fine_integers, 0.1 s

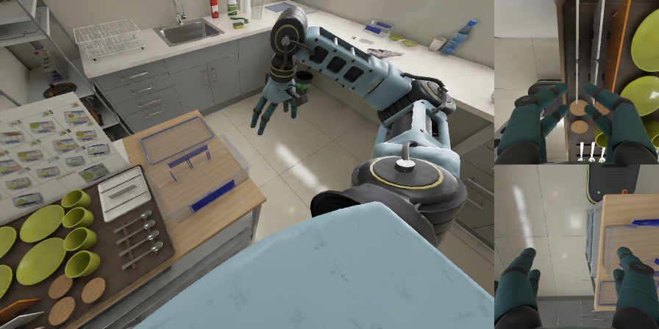R 400 -331 231, 0 0 -100, 0 100 0, 112, tips 19 -66 131, 19 66 131, -19 66 131, -19 -66 131. L 299 485 106, 0 0 -100, 100 1 0, 21, tips 19 17 131, 19 -20 131, -19 -20 131, -19 20 131. Base. Camera 111 -39 579, 46 -31 -83, -55 -83 0
39957,-33065,23058,-3,-31397,9,11170,1858,-6586,13115,1857,6570,13121,-1857,6571,13121,-1857,-6573,13120,29934,48495,10587,22117,22280,5,2070,1858,1696,13084,1857,-1994,13112,-1857,-1992,13113,-1857,2000,13110,0,0,0

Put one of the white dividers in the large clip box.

39974,-33040,23040,5,-31408,-11,11170,1858,-6583,13117,1857,6567,13123,-1857,6567,13123,-1857,-6567,13123,29926,48495,10585,22118,22283,2,1458,1858,1507,13133,1857,-1494,13112,-1857,-1493,13113,-1857,1500,13110,2,9,1
